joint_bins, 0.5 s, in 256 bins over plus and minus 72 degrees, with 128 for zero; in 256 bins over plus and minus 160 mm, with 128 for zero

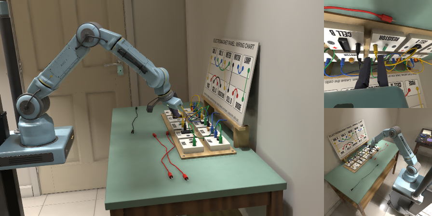R joints 12 40 2 93 20 34 -67, 678 -62 904, 38 19 -90, -42 91 1, 16. Torso joints 474. Base. Camera 468 -1476 1304, 11 96 -25, 99 -12 -6

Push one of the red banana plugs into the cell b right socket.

105 126 99 119 108 156 166 73 128 128 128 128
